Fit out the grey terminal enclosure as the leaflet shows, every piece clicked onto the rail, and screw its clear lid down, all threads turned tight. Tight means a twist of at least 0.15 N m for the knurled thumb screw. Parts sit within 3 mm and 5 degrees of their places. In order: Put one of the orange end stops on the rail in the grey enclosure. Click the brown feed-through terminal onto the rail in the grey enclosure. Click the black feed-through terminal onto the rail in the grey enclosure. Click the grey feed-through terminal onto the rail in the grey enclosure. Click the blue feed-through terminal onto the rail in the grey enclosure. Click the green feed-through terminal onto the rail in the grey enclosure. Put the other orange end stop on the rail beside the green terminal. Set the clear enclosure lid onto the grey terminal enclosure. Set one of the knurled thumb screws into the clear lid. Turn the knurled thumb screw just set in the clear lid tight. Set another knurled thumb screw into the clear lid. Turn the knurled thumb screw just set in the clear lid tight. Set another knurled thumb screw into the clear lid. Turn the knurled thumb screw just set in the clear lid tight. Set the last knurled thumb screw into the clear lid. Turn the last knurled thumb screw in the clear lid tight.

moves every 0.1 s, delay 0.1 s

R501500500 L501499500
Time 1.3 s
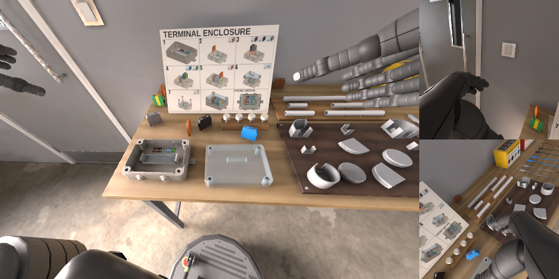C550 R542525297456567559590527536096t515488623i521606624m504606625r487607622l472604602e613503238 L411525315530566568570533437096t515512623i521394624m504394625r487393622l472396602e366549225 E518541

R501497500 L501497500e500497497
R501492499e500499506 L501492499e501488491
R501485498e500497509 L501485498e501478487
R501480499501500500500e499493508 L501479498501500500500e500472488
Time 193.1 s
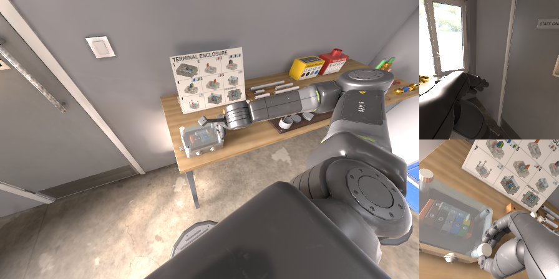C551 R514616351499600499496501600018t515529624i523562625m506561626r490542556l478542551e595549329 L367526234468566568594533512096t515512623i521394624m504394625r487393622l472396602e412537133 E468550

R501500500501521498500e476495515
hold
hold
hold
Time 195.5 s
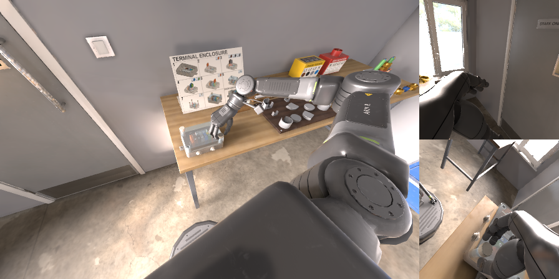C551 R514616351500600500416500446029t515525624i524569625m506569625r490541566l478540558e597550327 L367526234468566568594533512096t515512623i521394624m504394625r487393622l472396602e411537133 E468550

R499499500500446500500
R500499500500446500500l500499501
R500500500500446500500e458497520
R500500501500446500500e458493517
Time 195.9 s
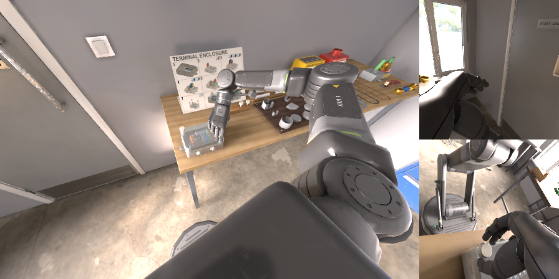C551 R514616350500600500477500403029t515525624i524569625m506569625r490541566l479539559e581550337 L367526234468566568594533512096t515512623i521394624m504394625r487393622l472396602e411537133 E468550

R500500501500446499500
R500500501500446499500e468493509
R501500500500448500500
R501499501500465500500
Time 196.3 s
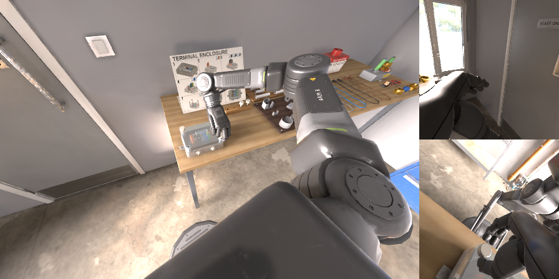C551 R514616350500600500551500414029t515525624i524569625m506569625r490541566l479539560e566547343 L367526234468566568594533512096t515512623i521394624m504394625r487393622l472396602e411537133 E468550

hold
hold
hold
hold
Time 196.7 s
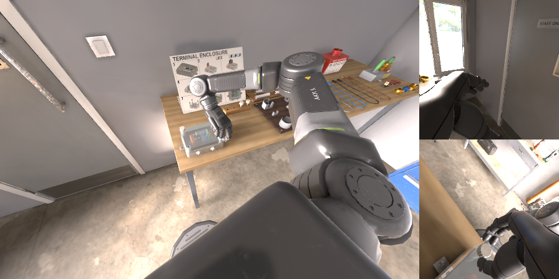C551 R514616351500600500569500427029t515525624i524569625m506569625r490541566l479539560e562547344 L367526234468566568594533512096t515512623i521394624m504394625r487393622l472396602e411537133 E468550

R500500500500501500500t500502500i500498500m500498500
R500500500500502500500t500504500i500495500m500496500
R500500500500502500500t500504500m500496500
R500500501500503500500t500501500i500495500m500496500
Rt500499500i500495500m500496500
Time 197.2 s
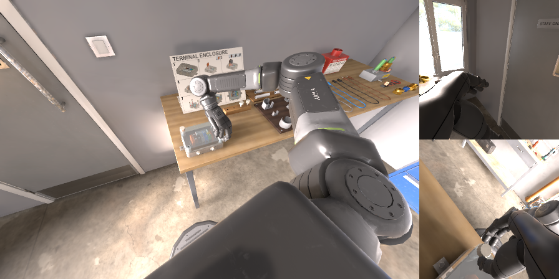C551 R514616350500600500567500426024t515527624i524565625m506566625r490541566l479539560e563547344 L367526234468566568594533512096t515512623i521394624m504394625r487393622l472396602e412537133 E468550

R500500501500504500500i500495500m500496500
R500500501500511500500i499500500m500496500e504497499
R500500501500521500500i500501500m500496500
R500500501500535500500t500501500i500498500m500501500
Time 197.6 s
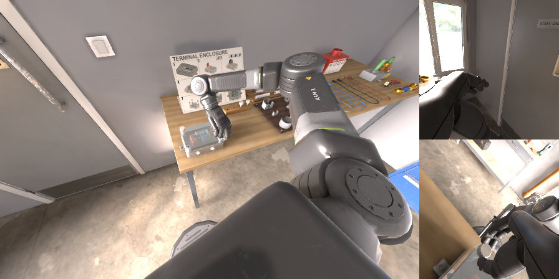C551 R514616350500600500561500421021t515525624i524562626m506561625r490541566l479539560e563547344 L367526234468566568594533512096t515512623i521394624m504394625r487393622l472396602e411537133 E468550

R499500501500547500500t500506499i500495499m500498499r500500499l500501499
R500500502500553500500t501511498i499493498m500496498r500500497l501500497e534503489
R500500501500554500500
R500500501501554500500t502510498i498493498m500495498r500500497l501501497
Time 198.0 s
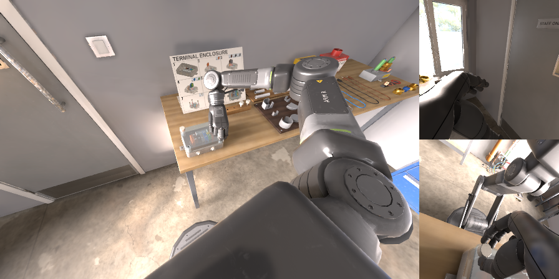C551 R514616351501600500505500400019t514527624i524561626m506561625r490541565l479539559e573548341 L367526234468566568594533512096t515512623i521394624m504394625r487393622l472396602e412537133 E468550

R500500501501555500500t502511497m500494497r500500497l501500497e544501479
R500500501500555501500t503512496i498492497r500500497
R500500501500554501500t503513496m499493497r500500497l500500498
R500500502500554500500t503513497r500500497l500500498
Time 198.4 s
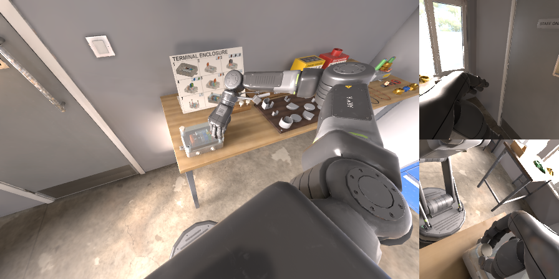C551 R514616351501600500433501425018t514528624i524561626m507561625r490540561l479539555e589549333 L367526234468566568594533512096t515512623i521394624m504394625r487393622l472396602e411537133 E468550

R500500502501552500500l500501498
R501500501501548500500r500501497l500501498
R500500501501542500500
R500500501500537500500
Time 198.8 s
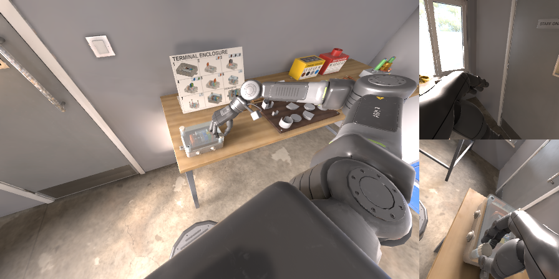C551 R514616351501600500401501490017t515529624i524561625m506561625r490540558l479540552e603550322 L367526234468566568594533512096t515512623i521394624m504394625r487393622l472396602e411537134 E468550

R500500501501534500500r499501499l500501499
R501500501501533500500t502511497m500494498
R501500501500533500500t501509498i499492498m500495498
R501500501500534500500t501508498r500501499
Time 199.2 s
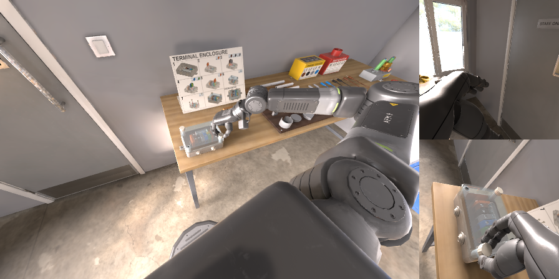C551 R514616351500600500408500539017t515529624i524561625m506561625r490542557l478541551e608551317 L367526234468566568594533512096t515512623i521394624m504394625r487393622l472396602e411537134 E468550

R501500501500535499500t501510498e493497509
R501500501500539499500t501511497i498491497m500494497r500501499
R501500501500543500500t501512497m500493497
R501500501500547500500e470495529
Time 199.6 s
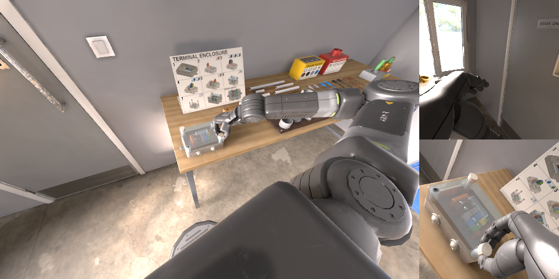C551 R514617351500600500438500579018t515529624i524562626m506561625r490542556l478541551e605551320 L367526234468566568594533512096t515512623i521394624m504394625r487393622l472396602e411537134 E468550

R501500500500548499500
R501500501501532499500
R500500501500514500500
Rt501510497i499492498m500495498
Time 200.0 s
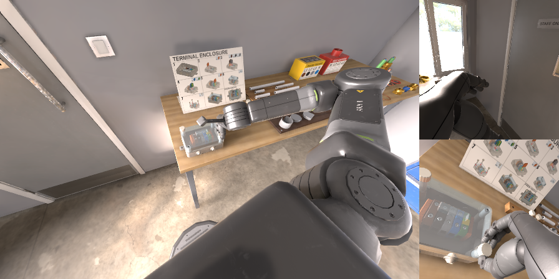C551 R514617351500600500492500600017t515529624i524561626m506561625r490543556l478541551e593549330 L367526234468566568594533512096t515512623i521394624m504394625r487393622l472396602e412537133 E468550

Rt501508498i499493498m500496498
hold
R501500500500508499500t502515496i498490497m500493497
R501500500500524499500t502522492i497487495m500489495e477496516
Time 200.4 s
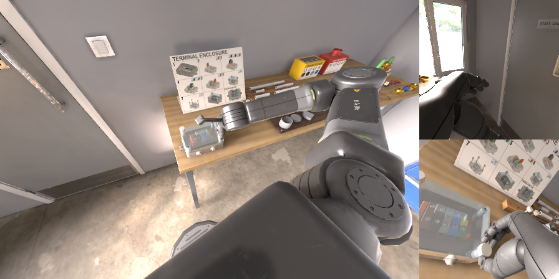C551 R514617351500600500495500600018t515528624i524561626m506561625r490543556l478541551e592549331 L367526234468566568594533512096t515512623i521394624m504394625r487393622l472396602e411537133 E468550

R500500500500531499500i497486495
R500499500500526500500t502523492i497484494m499488495
R500499500500517500500t501516495i498488496m499491497
Rt502516496
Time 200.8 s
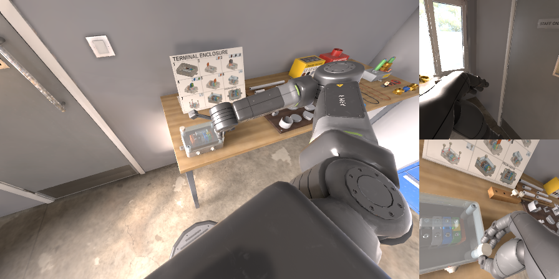C551 R514617351500600501530499596016t514529624i525561626m506561625r490543556l478541551e583549337 L367526234468566568594533512096t515512623i521394624m504394625r487393622l472396602e412537133 E468550

Rt503518494i497488496m500490496
Rt503518495i497489496m500491496
Rt503520494i497488496m500490496
R501499500499502500500t504524492i496486495m500488495
R501499500499516500500
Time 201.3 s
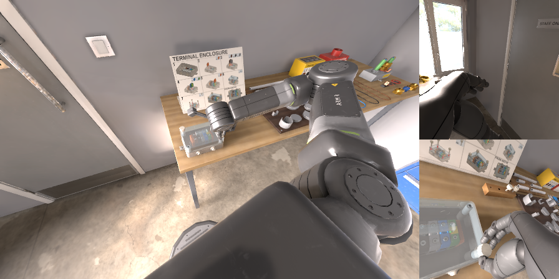C551 R514617351500600501536499593017t514529624i525560626m506560625r490543556l478541551e581549338 L367526234468566568594533512096t515512623i521394624m504394625r487393622l472396602e411537133 E468550

R501500500500530500500e476499511
R500500500500530499500
R500499500500522499500
R500499499500512500500
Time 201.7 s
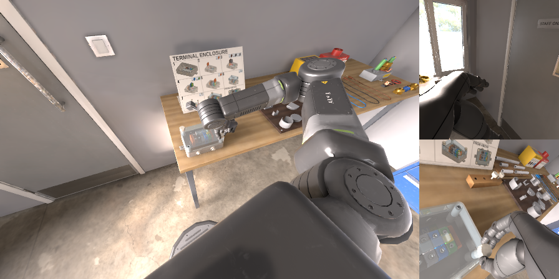C551 R514616351500600501563499578016t512529624i524560626m507560625r490543556l478541551e573549341 L367526234468566568594533512096t515512623i521394624m504394625r487393622l472396602e411537133 E468550

R501499499t509523492
hold
hold
hold
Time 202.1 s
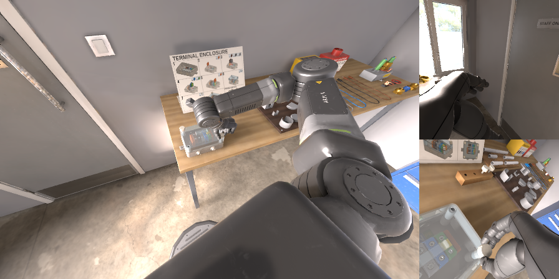C551 R514616351500600501571499571016t511529624i524559626m507560625r490543556l478541551e571549341 L367526234468566568594533512096t515512623i521394624m504394625r487393622l472396602e411537133 E468550

R501499499499511500500t510524492
R501500499499522500500e484494504
R500500499499526500500e481485505
R500499499500523500500t512524492e483481503 Le501499500
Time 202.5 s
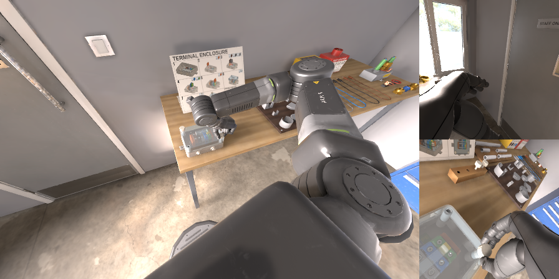C551 R514617351500600500580499560016t511529624i524559626m507560625r490543556l478541551e568549342 L367526234468566568594533512096t515512623i521394624m504394625r487393622l472396602e411537133 E468550

R500499499500519500500e486485502
R500499499499515500500t515524492m498487494
R499499501500509501500
R500499501t515523492i497485494
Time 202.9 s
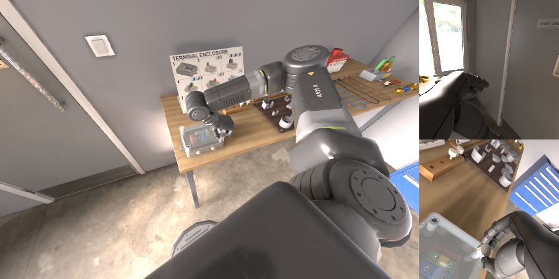C551 R514616351501600500593499536014t510530623i524560626m506559625r490543556l478541551e562543343 L367525234468566568594533512096t515512623i521394624m504394625r487393622l472396602e412537133 E468550

Rt516523492i497484494m500491496
hold
hold
Rt508512497i497492497m500496498
R499498502t499500500i499500500m499500500
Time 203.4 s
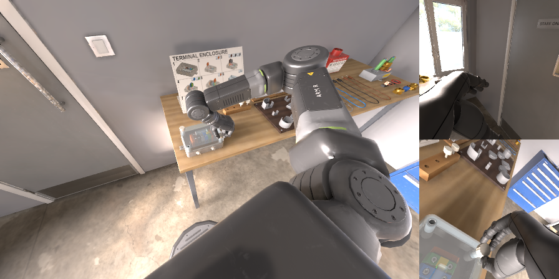C551 R515616350500600500594500533014t511530624i526560626m505557624r490543556l478541551e562543344 L367526234468566568594533512096t515512623i521394624m504394625r487393622l472396602e412537133 E468550

Rt500499500i500501500m500501500
Rt500498500i500501500m500501500
Rt501498500i500502500m500502500
R500496503500499500500t501497500i500502500m500502500
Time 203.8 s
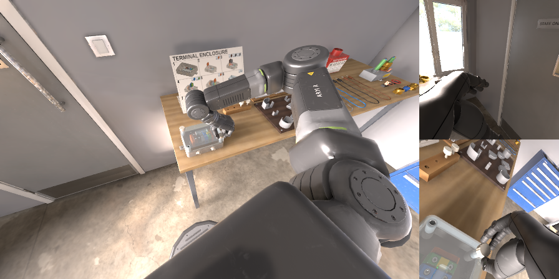C551 R514616351500600500594500533018t509528624i525562626m505560625r490543556l478541551e563543343 L367526234468566568594533512096t515512623i521394624m504394625r487393622l472396602e412537133 E468550

R504485510499492500500t503492500i500510499m500511500r500500503l500500502
R510475520499483500500t504490500i499512499m501516499r500499504l500499503
R518478536500469500500t504493501m501513500r500498507l501498506e537487487
R524487548500457500500t503498500i499504500m501505500l501498505e551492480
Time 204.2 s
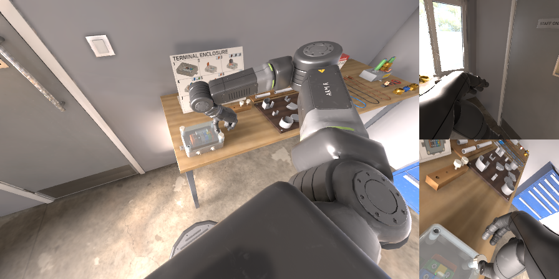C551 R517609356500600500588500548038t513519624i525572625m505572625r490542559l478541553e567541342 L367526234468566568594533512096t515512623i521394624m504394625r487393622l472396602e412537133 E468550

R527494555500451500500r500501504l500500503e558501474
R528497556500450500500r500500502l500500502
R527497556501451500500r500500502l500500502
R526499554501453500500
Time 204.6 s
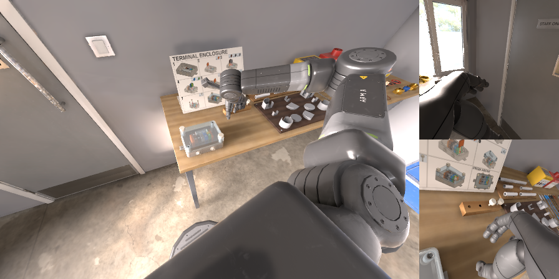C551 R527606378500600499538501593040t515519624i524574625m506574625r490541564l478540558e588540332 L367526234468566568594533512096t515512623i521394624m504394625r487393622l472396602e411537133 E468550

R523501548501458500500
R520503544500462500500r500499501
R518504540500464501500
R516504536501468501500
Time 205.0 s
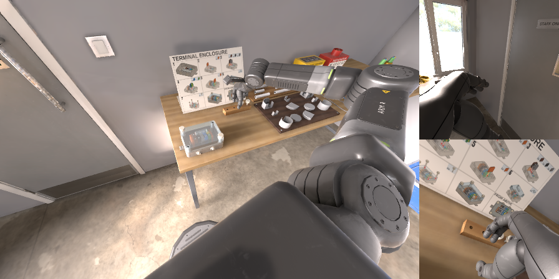C551 R537607397501600499480502598040t515519624i524574625m506574625r490541566l478539559e600546324 L367526234468566568594533512096t515512623i521394624m504394625r487393622l472396602e411537133 E468550

R516506533501471501500e493499506
R514507531500473501500e487498511
R513507531501474500500e483506516
R512509530501474500500e478515518 Le498502501
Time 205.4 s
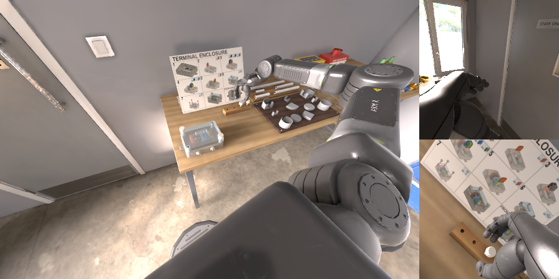C551 R543609410500600499443501582040t515519624i524574625m506574625r490540566l478539559e598546326 L367526234468566568594533512096t515512623i521394624m504394625r487393622l472396602e411537133 E468550

R512511528500474500500
R509509523501478501500
R504505513501488500500
R501501504501496500500
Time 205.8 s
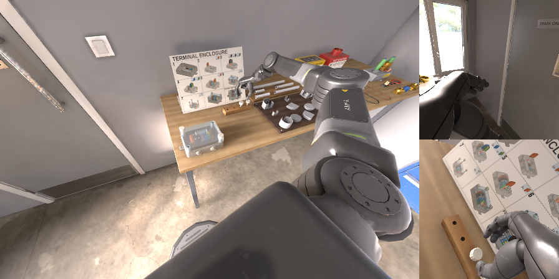C551 R548613420500600500420500560040t515519624i524574625m506574625r490540566l479539559e587552334 L367526234468566568594533512096t515512623i521394624m504394625r487393622l472396602e411538133 E468550

hold
hold
R500499500
hold
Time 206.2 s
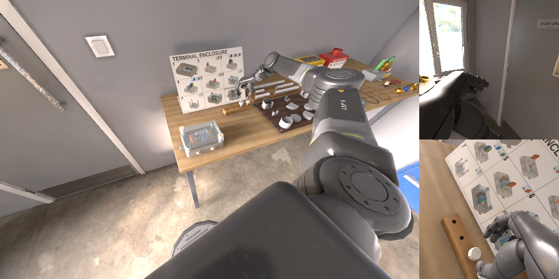C551 R548613421500600500419500558040t515519624i524574625m506574625r490540566l479539559e585553335 L367526234468566568594533512096t515512623i521394624m504394625r487393622l472396602e411538133 E468550

R499504500t500503500i499496500m500497500
R499515500t501504500i499497500m500498500
R500523500500500499500t500500501i500499500m500500501
R499523500t500501500i500499500m500499500
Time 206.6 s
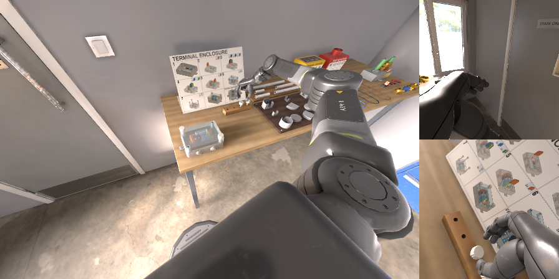C551 R548617420500600500419500558035t515522624i523571625m506572625r490540566l479539559e585554335 L367526234468566568594533512096t515512623i521394624m504394625r487393622l472396602e411538133 E468550

R499517500t501510499i500494499m500495499r500500498l500500499
R499509500t500501500i500499500m500499500r500501500l500500501
Rt500509498i500496499m500496499r500500499l500500499
Rt499496501i500503501m500501501r500500501l501500501
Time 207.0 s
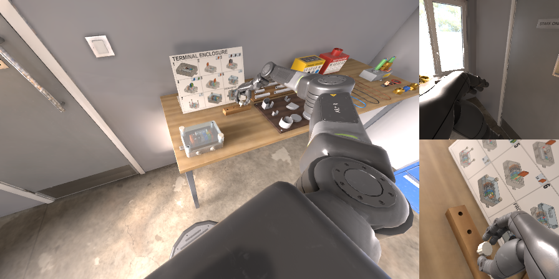C551 R548624420501600500419500558029t516526624i524569625m506570625r490540565l478539559e584557335 L367526234468566568594533512096t515512623i521394624m504394625r487393622l472396602e411538133 E468550

Ri500502500
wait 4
R499499500
hold
hold
Rt500503500m500498500
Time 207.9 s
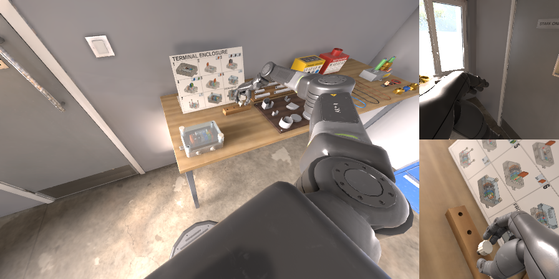C551 R548623420501600500419500558033t515523625i524571625m506570626r490540566l479539560e584557336 L367526234468566568594533512096t515512623i521394624m504394625r487393622l472396602e411538133 E468550

Rt500506500i500496501m500494500
Rt500506500
Rt500506500i500495500m500494500
Rt500505500i500493500m500494500
Rt500505500i500493500m500494500
